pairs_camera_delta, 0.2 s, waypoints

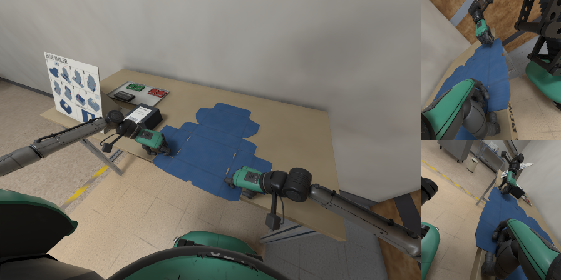R 99 184 511, -6 60 80, -85 -45 27, 17, tips 17 24 106, 17 69 107, 6 43 75, -10 40 66, -21 39 60. L -216 66 615, 11 63 77, -99 -2 15, 17, tips 17 -24 106, 17 -69 107, 6 -44 75, -10 -40 67, -21 -39 59. Base. Head 10 45. Camera 1310, -2 -64 -77

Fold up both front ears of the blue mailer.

R: position x=-6 y=-3 z=+4 rotation rx=-0.1 ry=-0.1 rz=+0.0 grip=+2 thumb thumb_x=+1 thumb_y=-2 thumb_z=+2 index index_x=+0 index_y=+1 index_z=+1 middle middle_x=+0 middle_y=+0 middle_z=+0 ring ring_x=+0 ring_y=+1 ring_z=+1 little little_x=+1 little_y=+0 little_z=+0 | L: position x=+9 y=+4 z=-2 rotation rx=-0.3 ry=+0.1 rz=+0.0 grip=+1 thumb thumb_x=+0 thumb_y=+0 thumb_z=+0 index index_x=-1 index_y=+0 index_z=+2 middle middle_x=+0 middle_y=+0 middle_z=+0 ring ring_x=+0 ring_y=+0 ring_z=+0 little little_x=+0 little_y=+0 little_z=+0 | base forward=+0 left=+0 turn_left=+0.0 | head pan=-0.5 tilt=-0.1
